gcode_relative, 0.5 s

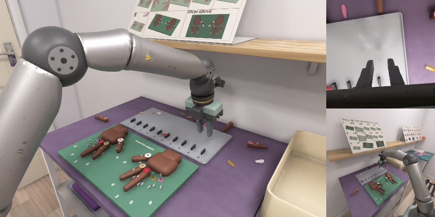R 658 -116 55, 20 -2 -98, -7 -100 0, 26. Base. Camera 125 -398 414, 68 60 -42, 65 -76 -2

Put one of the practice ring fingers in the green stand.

G91 G1 X91.4 Y-12.0 Z-3.9 A-0.2 B-4.2 C0.0 S26.5
